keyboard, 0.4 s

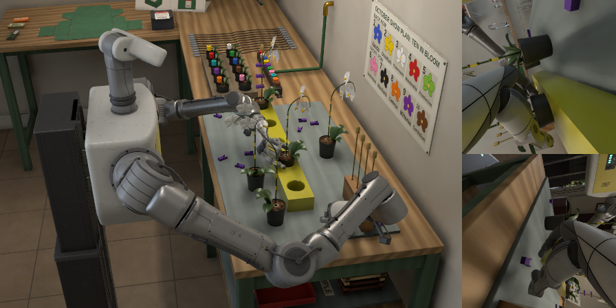R 300 1121 1356, 3 71 70, -100 0 5, 15, tips 16 29 122, 18 72 123, 7 47 81, -11 43 72. L 166 1084 1642, 85 42 -32, 36 -1 93, 55, tips 11 -3 134, 16 -100 136, 7 -47 79, -11 -44 70. Base. Camera 1163, -1 54 84, 100 2 0

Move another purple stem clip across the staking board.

L> a24 r8 w9
